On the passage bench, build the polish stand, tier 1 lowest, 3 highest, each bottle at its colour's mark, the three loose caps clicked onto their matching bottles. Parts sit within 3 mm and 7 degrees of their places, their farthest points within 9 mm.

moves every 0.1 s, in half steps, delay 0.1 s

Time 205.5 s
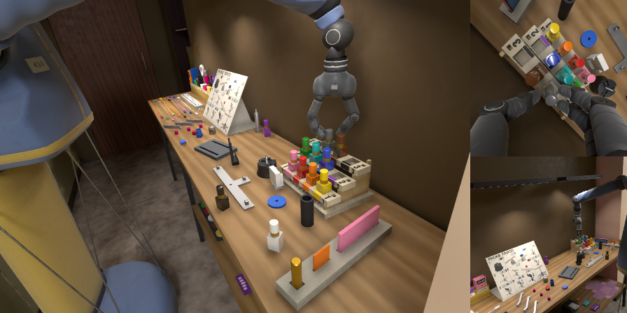C527 R559583438496600501407496537031t500473676i515526678m485527678e471458383

R474470527e496486503
R456486551504500499500e498490498
R442494575506502497500
R430500598509502496500
R426500611511502496500
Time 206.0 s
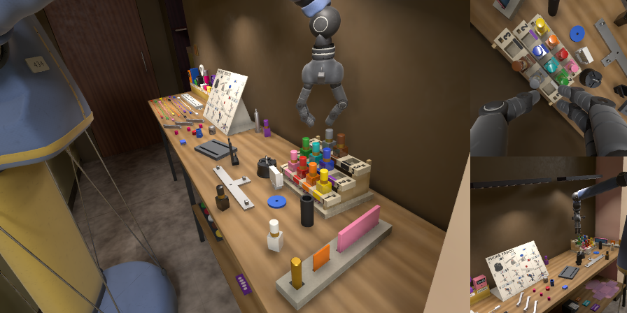C527 R550577450498600505407496538031t500473676i515526678m485526678e469455380

R428498619513504494500e504516497
R434498621515504493500e505516503
R439498625517504493500e508522509
R444500628519504491500e511530514
R450500629519504491500e512532524
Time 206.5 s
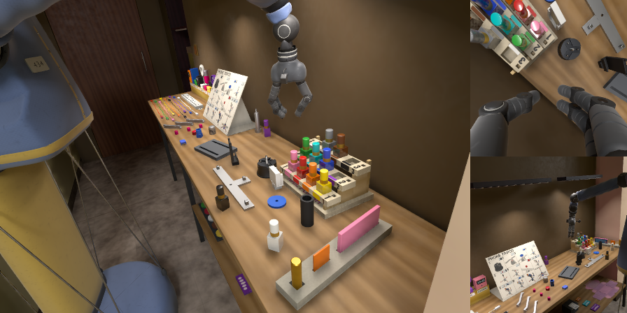C527 R533577482505598517409498540031t500473676i515526678m485526678e470458381

R454500628519506491500e512530530
R456498630519506491500e513532538
R459500631519504491500e514536546
R467498634518504489500e514534556
R473502633516504489500e512530567
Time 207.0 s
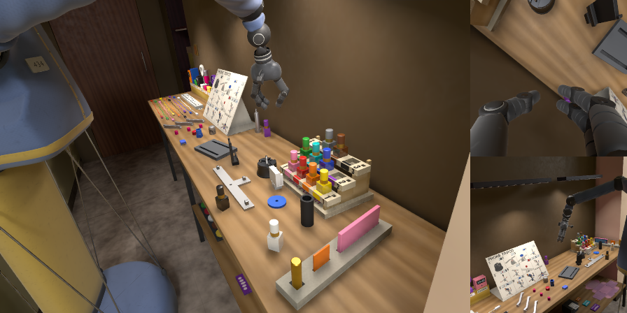C527 R523577515514594531410499544031t500473676i515526678m485526678e473464393

R484504625515504491500
R493510607513502494500
R499534584511502494500
R500562559509502492500
R500584536507502493500e507566527
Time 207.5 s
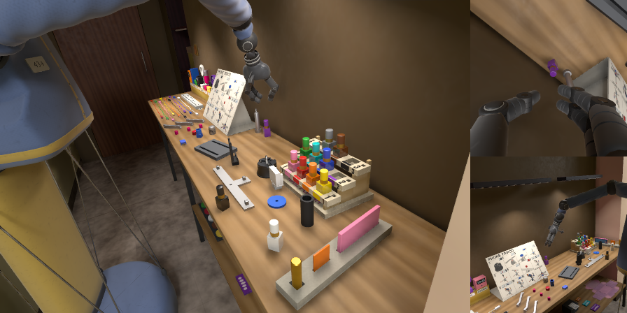C527 R520582543521589540412499547031t500473676i515526678m485526678e476474408

R500588520507502495500e506568511
R497574509506502497500e504560501
R498550500504502497500e502540500
R500526498502500498500e502526500
Re500514500
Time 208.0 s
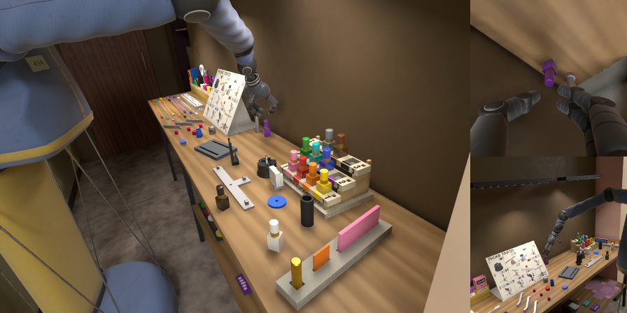C527 R520600546524587543413500549031t500473676i515526678m485526678e477485410

R500496502
hold
R500496500
R497510496500502500500
R497520492
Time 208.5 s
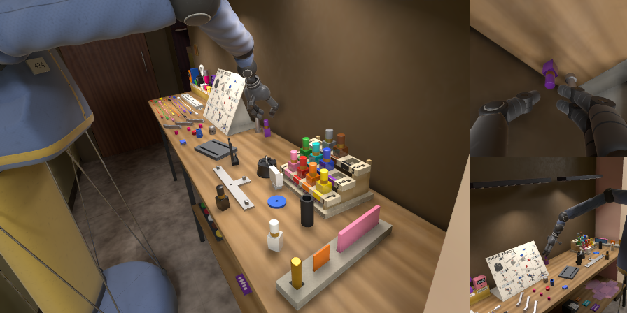C527 R520601546524587543413500548031t500473676i515526678m485526678e477486410

R497530494
R498536498t500504500i500496500m500496500
R498530502t500512500i500488500m500488500
R498520502i500488500m500488500
R496508501t500506498i500494498m500494498
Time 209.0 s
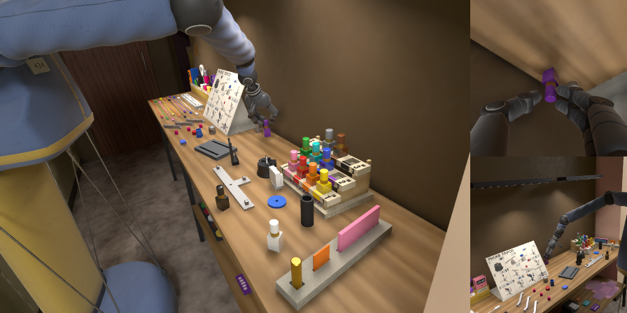C527 R520609545525587543413500549017t500480677i515519678m485519678e477491410

Rt500514493i500489495m500489495
Rt500523488i500482492m500483492
Rt500524488i500481492m500482493
Ri500480492m500482493
Rt500523489
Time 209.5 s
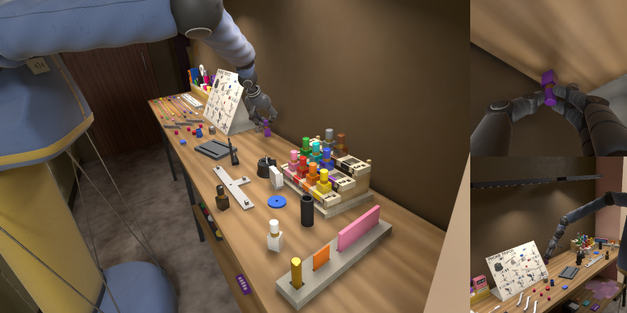C527 R520609545525587544413500549010t500484675i515516677m485516677e477492410

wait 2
R498488500
R498474500
R498448502t500521490i500482492m500484493e500468500
R498426502t500515494i500487495m500488496e500454498
R498392500500498500500t500516493i500486494m500487495e497432492
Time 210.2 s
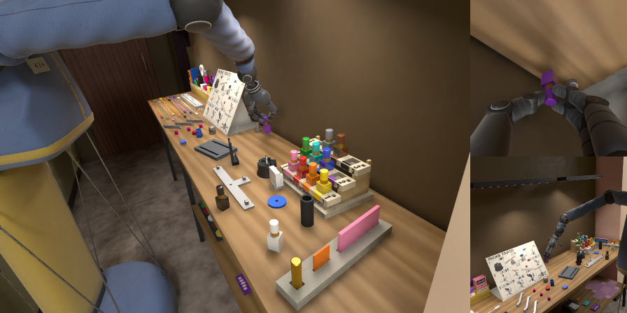C527 R520600545525587544413500549010t500484675i515516677m485516677e477485408

R497376494498496500500t500515494i500487495m500488496
R496366480498494500500t500517493i500486495m500487495
R498368464498494502500t500520491i500484493m500485494
R497402438498494502500t500522489i500481492m500483492e488440435
R497444415498494502500t500523489m500482492e489466419
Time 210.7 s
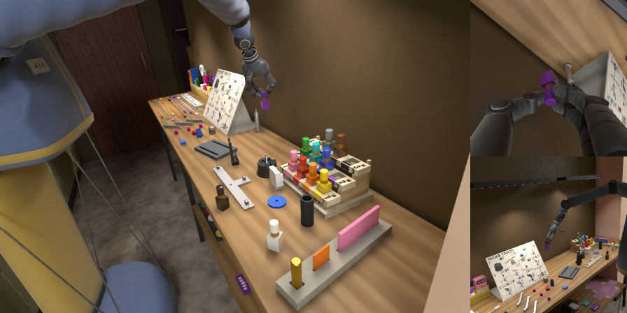C527 R520570537523587544411500545010t500484675i515517677m485516677e474466398

R501474390500494502500i500480491m500481492e485484395
R505492371500492502500e481498382
R511498360498492502500e473500375
R518498361498490502500e471504385
R522498364499490504500e466502388
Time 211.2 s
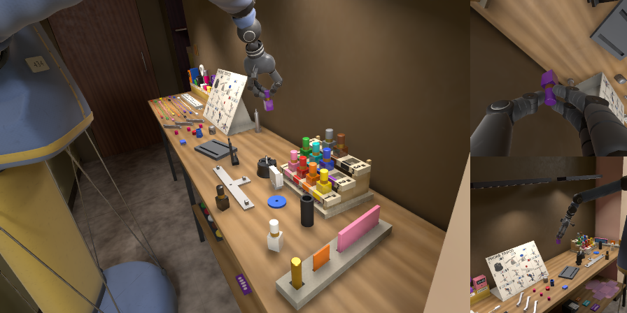C527 R522567504519587545408500539010t500484675i515516677m485516677e468463368

R527494365498490502500e463500395
R530496363498492502500e462506403
R532498362498492502500t500519492i500484494m500485495e462504413
R536498363498490502500t500517493i500485494m500487495e462502422
R539496365498490502500m500486495e463502431
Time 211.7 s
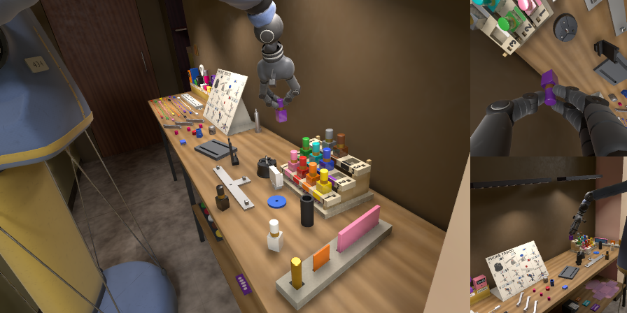C527 R531567468513588546405498531010t500484675i515517677m485516677e458463342

R543496366498492502500t500516493i500486494m500487495e464502437
R543496368498492500500t500517492i500485494m500486494e471502452
R550496369496492501500t500516493i500486494m500487495e475500460
R554496372496494501500t500517492i500485494m500486494e483500475
R558496380498494500500t500520491i500483493m500484494e489500484
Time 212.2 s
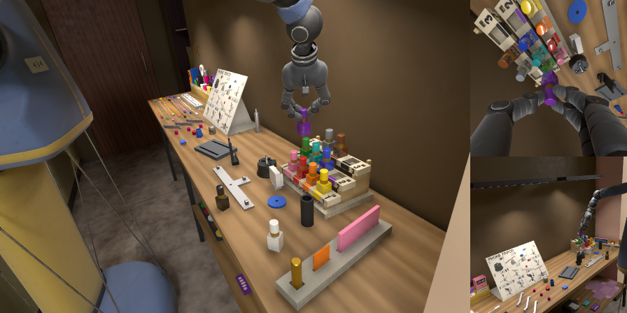C527 R545567430509588546403497524010t500484675i515517677m485516677e450462329

R558498392498494500500t500522489i500481492m500482492e500504498
R551514412498496500500t500521490m500483493e507510507
R541538434498496500500t500517493i500485494m500486495
R527566459
R514580477498498498500t500516493m500487495
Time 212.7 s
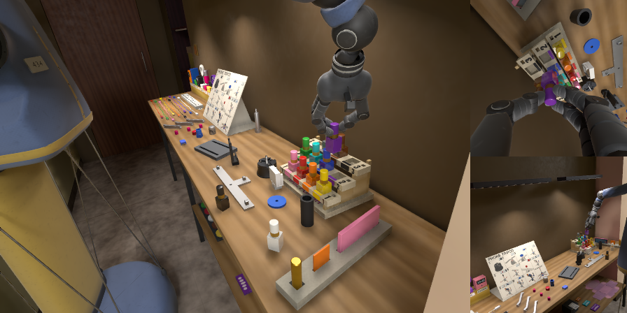C527 R557577411506589546402496520010t500484675i515516677m485516677e451465330

R503572493t500517492m500486494
R500550500t500520491i500483493m500484493
R496522503t500522489i500481492m500482492
R496506503t500518492i500484494m500486494
R496496503500500500500t500516493i500486494m500487495
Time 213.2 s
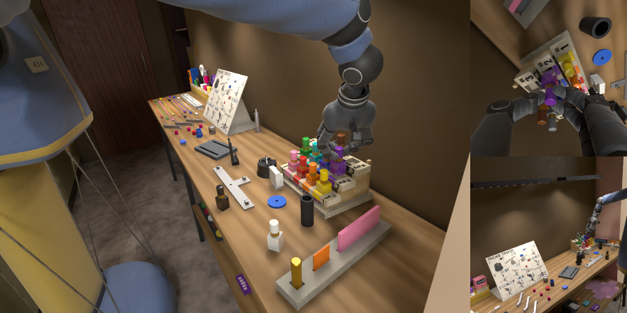C527 R557587410506589545402497519010t500484675i515516677m485516677e452472330

hold
hold
R502502502498504500500
R505508503498506500500
R503508504498506500500
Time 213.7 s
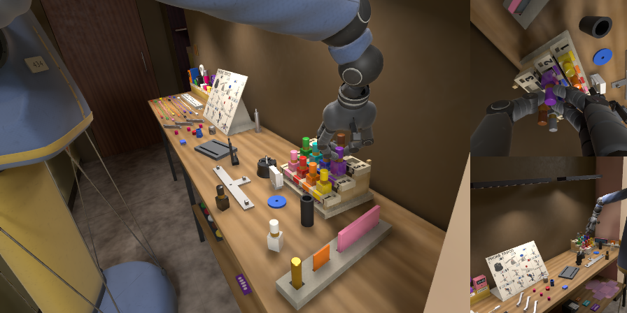C527 R558588411507589545402496521010t500484675i515516677m485516677e453473331

R498506502
R496510501
R496516501
R498518500
R498516500
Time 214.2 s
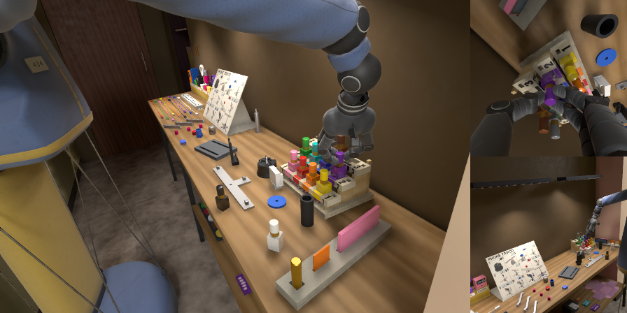C527 R558593411507589544403496523010t500484675i515516677m485516677e454475332

hold
R496504501t500517493i500484494
Rt500520491i500482493m500484493
Rt500522490i500480492m500482493
Rt500523489i500479491m500481492
R498500500
R498498502t500517492i500484494m500486494e506498509
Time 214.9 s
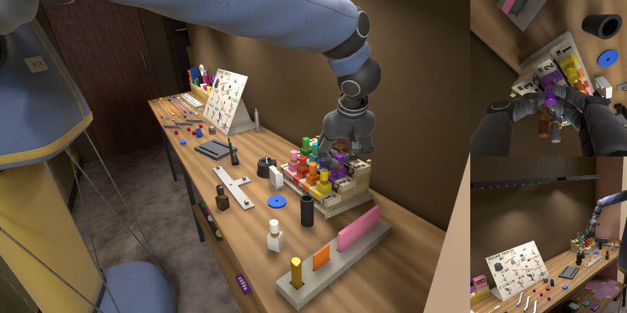C527 R558593411507589544403497523009t500484675i515516677m485516677e454476332

Rt500506497i500495498m500495498
R496498503t500499500i500501500m500501500
Rt500498500i500502500m500502500
Rt500497500i500503500m500503500
Rt500496500i500504500m500504500
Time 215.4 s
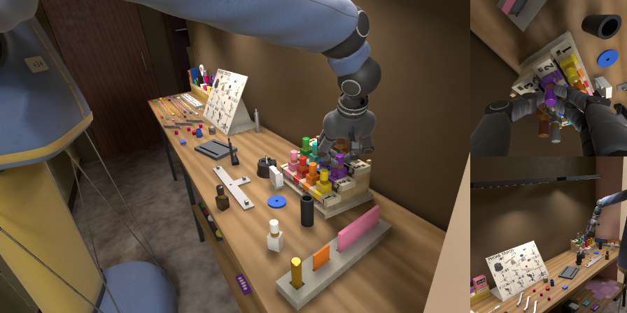C527 R558593411507589544403496523016t500481675i515519677m485519677e454474332

Rt500492500i500508500m500508500
Rt500493501i500508501m500508501
Ri500505501m500505501
Ri500501500m500501500
R498492500
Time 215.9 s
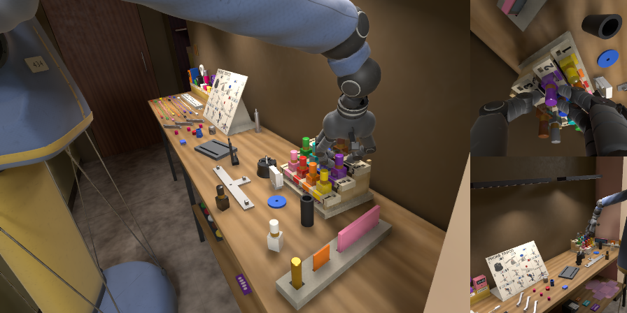C527 R558593411507589544403496523031t500473676i515527678m485526678e454474332

R498470500
R496450501
R485452495498504500500
R469472483498510500500
R445494463494522501500
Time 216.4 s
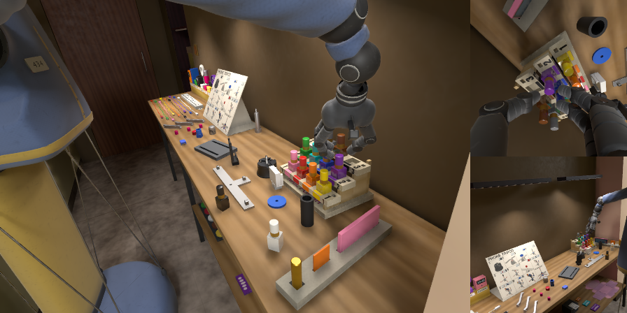C527 R555585409509590543404497526030t500473676i515526678m485526678e450471327

R423504445490534502500
R402510432487550504500e428502413
R391512426485564509500e424504416
R385514423484572511500e430504429
R386514421484576513500e441508444
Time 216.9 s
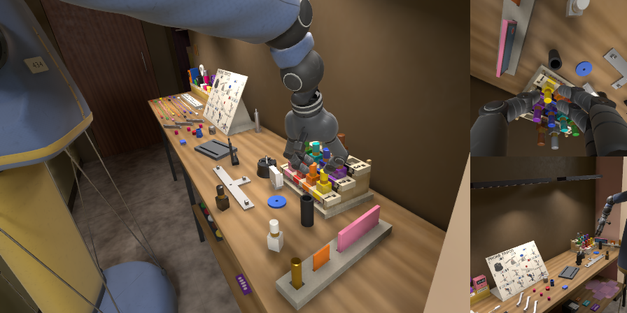C527 R531588390521594525427498568030t500473676i515526678m485526678e431471305

R391516424484572515500e449510452
R397516427489564516500e457508463
R416526440490548514500
R439536454494534511500
R465544476496522509500
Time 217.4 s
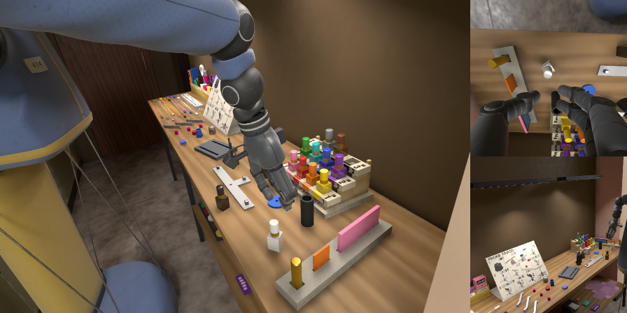C527 R508594372519598506469500595030t500473676i515526678m485526678e420473295

R486540492497514507500
R496524503
hold
R496496501
hold
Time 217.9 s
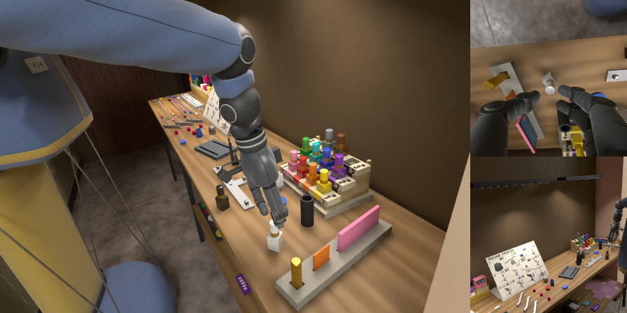C527 R507600371517598504475501597030t500473676i515526678m485526678e421476296

hold
hold
hold
R500496502
hold
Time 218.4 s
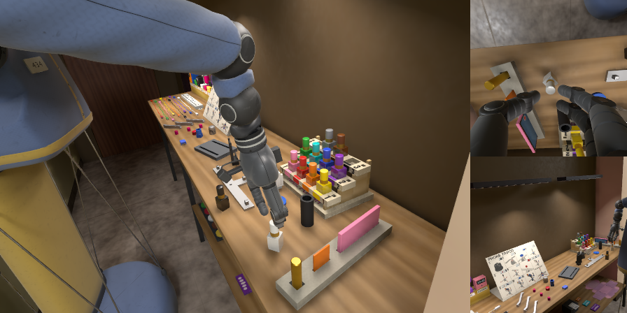C527 R507600371517599504475500597030t500473676i515526678m485526678e421476296

R498496502
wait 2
R498508500
R498520498
R496530499e504512501
R496532501t500503500i500497500m500497500e504512501
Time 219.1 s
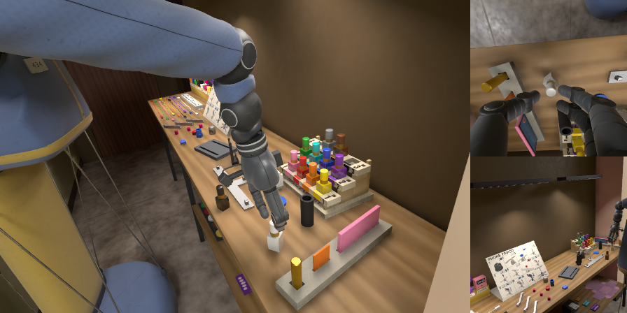C527 R507604371517599504475500597030t500473676i515526678m485526678e422477297

R496528503t500511500i500489500m500489500e504512501
R498518502t500511500m500489500
Rt500502500i500499500m500499500
R498500502t500508496i500494497m500494497
Rt500518491i500486494m500487494
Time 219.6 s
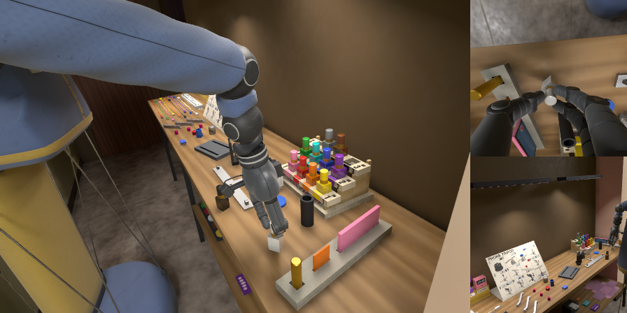C527 R507609371517599504475500597011t500483675i515518677m485517677e423479297

Rt500524488i500481492m500481492
hold
Rt500517492i500485495m500486495
Rt500514494i500488496m500489496
hold
R498494502
R498484502
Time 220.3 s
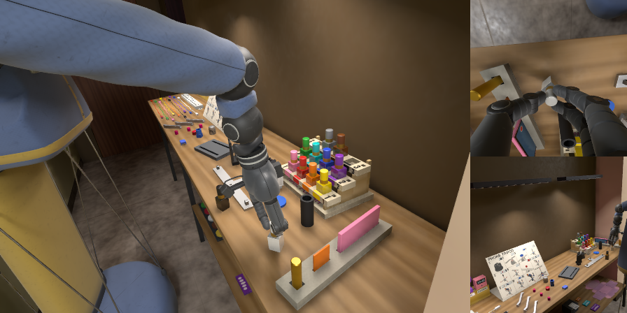C527 R507609371517599504475500597009t500485675i515517677m485515677e423479297

R498470502
R498450502500502500500
R496428501500504500500
R496400503500508500500t500517492i500485494m500487495e482464491
R497378507500512500500t500519491i500483493m500484494e485454497
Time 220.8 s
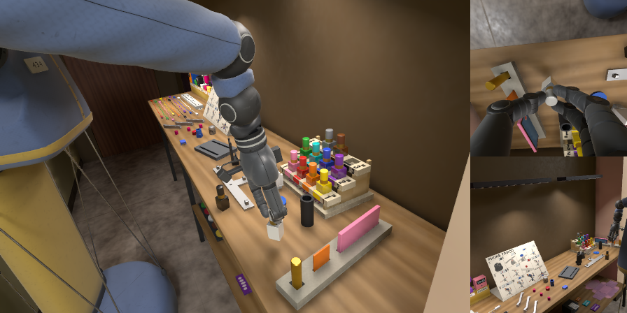C527 R507595371517598504478500597008t500485675i515517677m485515677e420474295

R501370514500514502500t500522489i500481492m500482493e492452503
R500380522500516502500m500483493e502454512
R502408534500514502500
R505442548500512502500m500482492
R516474566500514502500
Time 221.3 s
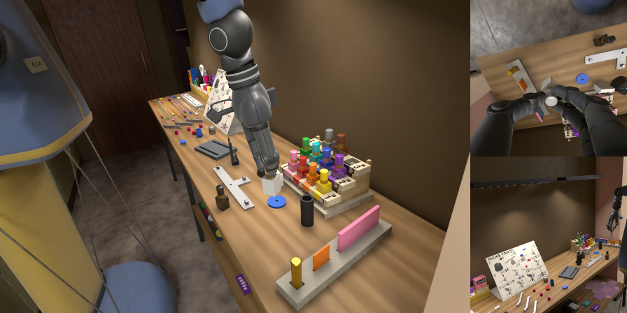C527 R508569379517598503491499600008t500485675i515516677m485515677e420463298

R530488586500516502500
R545496606500518502500e586482584
R556496618500522502500e593480599
R564496621500524500500e592486607
R568496618502524500500e585492609
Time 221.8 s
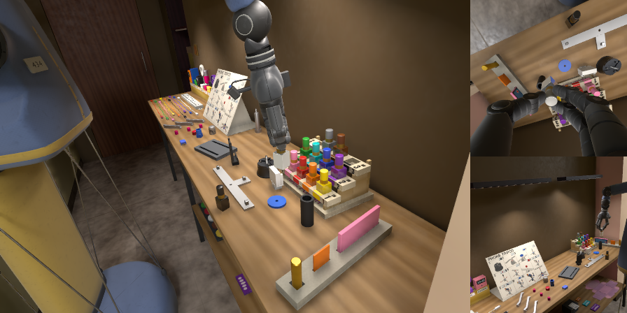C527 R520569404515599500508499600008t500485675i515516677m485515677e442457321

R570496616502524500500
R573494613502522498500
R577496612502520498500
R581496611502520498500e563508623
R580496604502518498500
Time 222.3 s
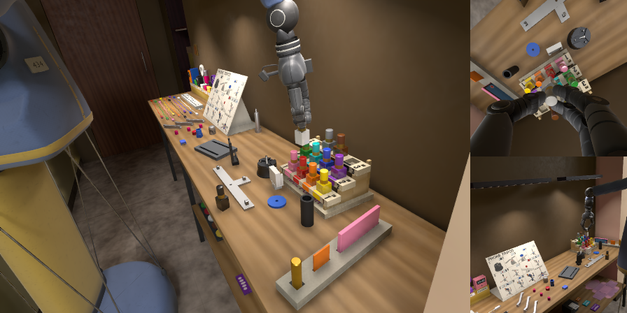C527 R540569433514599498527497596008t500485675i515516677m485515677e461457352

R578500594502514498500
R561520568502510498500e534508600
R543538547502508498500e524506579
R522542522499506496500
R505538507
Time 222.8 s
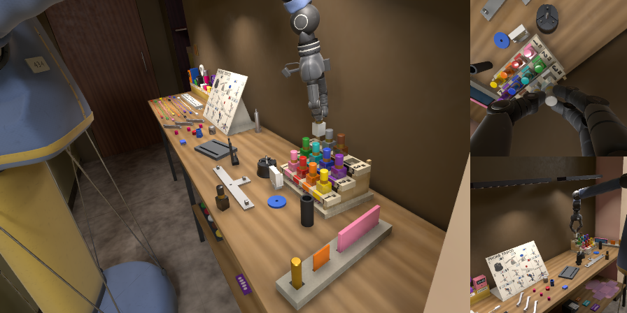C527 R554576450514599497537497593008t500485675i515516677m485515677e469459376

R500522498
Rt500517493i500485494m500486495
R496498501t500514494i500487495m500488495
hold
hold
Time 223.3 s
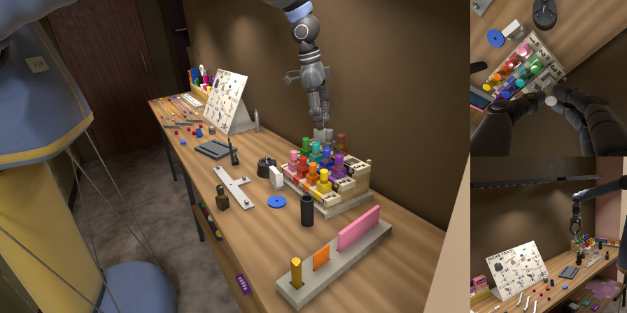C527 R554579450515599498537497593008t500485675i515516677m485515677e470461376

hold
hold
R496496499
hold
hold
hold
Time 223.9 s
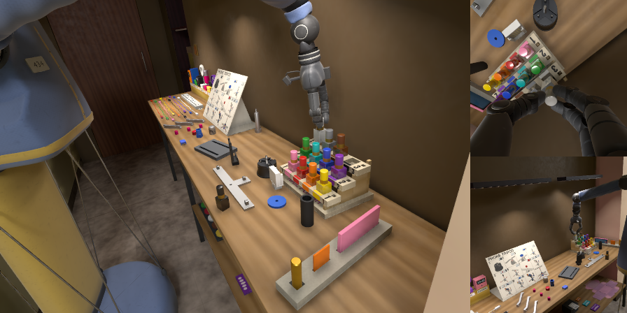C527 R554579449515599498537497593008t500485675i515516677m485515677e470461375

R494502501500504502500
R490508502501506504500
R492510501
R496508501
R496510501
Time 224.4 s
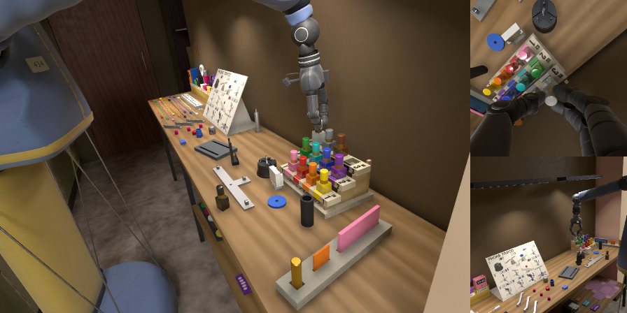C527 R553582449513599498539497592008t500485675i515516677m485515677e470463375

R496514501
R496516503
R498514502
R498508502
hold
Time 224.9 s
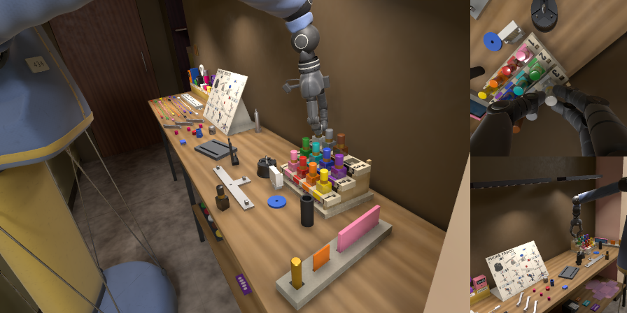C527 R553585449513599498539497592008t500485675i515516677m485515677e471465375

Rt500517493i500485494m500486495
Rt500520491i500483493m500484493
Rt500516493i500486495m500487495
Rt500505498i500495498m500496498
Rt500499500i500501500m500501500
R496502501t500498500i500502500m500502500
Rt500497500i500503500m500503500
Rt500496500i500504500m500504500
R498500502t500492501i500508501m500509501
Rt500492501i500509501m500510501
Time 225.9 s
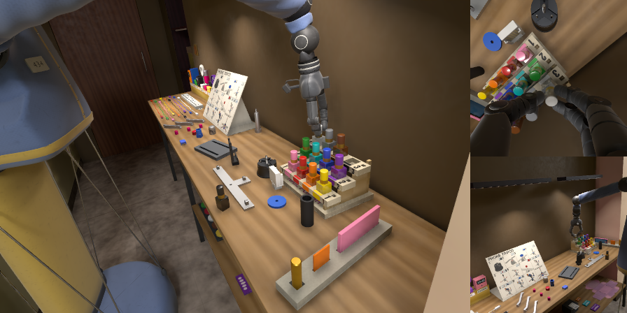C527 R553586449513599498539497592017t500480675i515520677m485519677e471466375

Ri500505501m500506501
Rt500497501
R496492501
R496472501i500499500
R496448501e497476505
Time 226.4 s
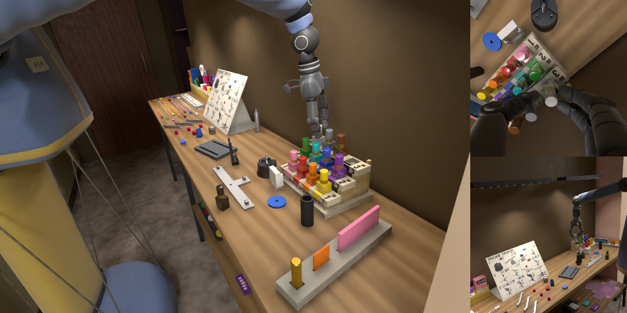C527 R553584449513599498539497592031t500473677i515527678m485527678e470465375

R486440499e491466494
R470448491500498500500
R443476478500494502500
R419500468501492504500
R395518458501488506500e476506421
